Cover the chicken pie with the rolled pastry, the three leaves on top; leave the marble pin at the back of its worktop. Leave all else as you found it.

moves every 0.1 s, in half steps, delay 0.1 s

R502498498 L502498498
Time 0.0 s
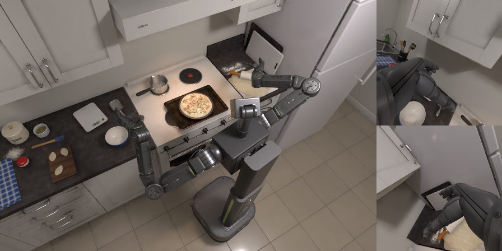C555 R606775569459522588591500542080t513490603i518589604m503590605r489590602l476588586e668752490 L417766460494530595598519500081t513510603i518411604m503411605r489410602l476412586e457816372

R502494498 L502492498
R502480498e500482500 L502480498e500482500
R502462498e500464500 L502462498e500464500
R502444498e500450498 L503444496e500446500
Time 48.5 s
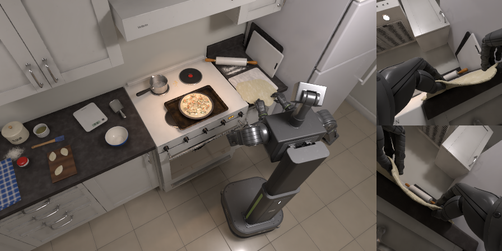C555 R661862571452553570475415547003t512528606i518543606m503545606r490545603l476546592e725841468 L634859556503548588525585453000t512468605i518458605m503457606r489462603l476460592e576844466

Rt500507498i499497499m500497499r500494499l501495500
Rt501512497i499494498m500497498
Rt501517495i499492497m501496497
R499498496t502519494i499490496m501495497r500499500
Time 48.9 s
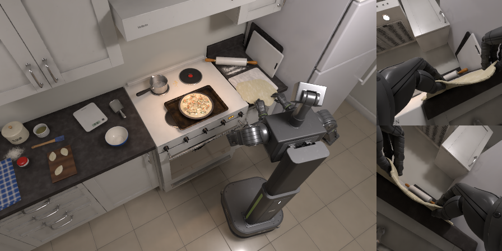C555 R661862570452553570475415547001t512529606i518543606m503544606r489538602l477540592e726841468 L634859556503548588525585453000t512468605i518458605m503457606r489462603l476460592e576844466

hold
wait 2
R498484498 L498488500
R498468500496500497500 L498476500498500498500
R498454502494500497500 L496462501494500497500
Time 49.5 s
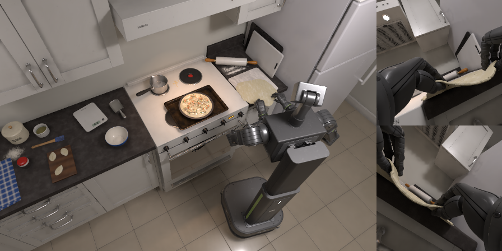C555 R661861570452553570475415547001t513530606i518542606m504544607r489538602l477540592e726841467 L634858556503548588525585453000t512468605i518458605m503457606r489462603l476460592e575844466

R495446503494500497500 L495456503494500497500
R493440505495500495500 L493448507493500495500
R491434509493500495500 L492444511493500495500
R488432516491500495500 L488438516493500495500
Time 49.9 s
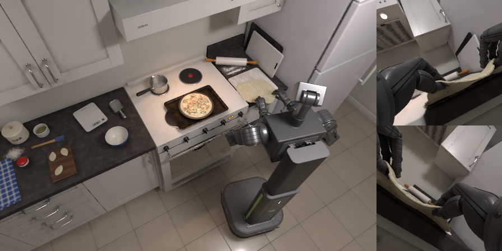C555 R661853571453556568473418550001t512530606i518542606m504544607r489538602l477540592e726841467 L634852557504551586526582450000t512468605i518458605m503457606r489462603l476460592e574843467

R487430522491500495500 L485434520491500495500
R484428526491500495500 L482430526491500495500e490480527
R482424528493500495500 L482426528493500495500e489476533
R480422529492500497500 L480424529495500495500e491472535
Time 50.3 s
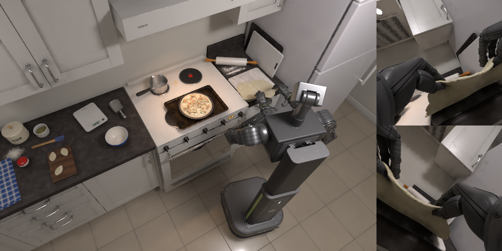C555 R658840576456562564470422555001t512530606i518542606m504544607r489538602l477540592e722842473 L631840562506556582529578445000t512468605i518458605m503457606r489462603l476460592e572840471

R479422531494500497500e466498556 L479422531494500497500
R477420533494500497500 L477422533494500497500
R475420533494500497500 L475420533494500497500
R473420533 L473420533
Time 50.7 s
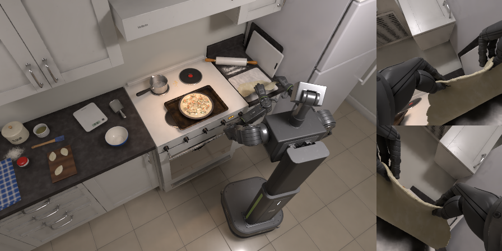C555 R655827582457566562469425558001t512530606i518542606m504544607r489538602l477540592e716841482 L628827568507559580531575442000t512468605i518458605m503457606r489462603l476460592e571835477

R470420530496500499500 L469420532496500497500
R464420527496500499500 L464420529496500497500e483460534
R458420526 L456422526496500497500e477458533
R451422521498500498500 L449424521e470460528
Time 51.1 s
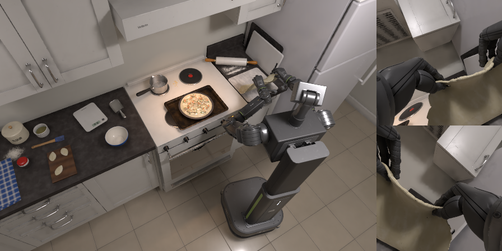C555 R650814588457568559468427561001t512530606i518542606m504544607r489538602l477540592e710838494 L623814574508561578532573440000t512468605i518458605m503457606r489462603l476460592e568829483

R443426518498500498500 L443426518498500498500e464462523
R436428513 L435426515
R430430510498500500500 L430430512
R426432506 L424434508500502500500
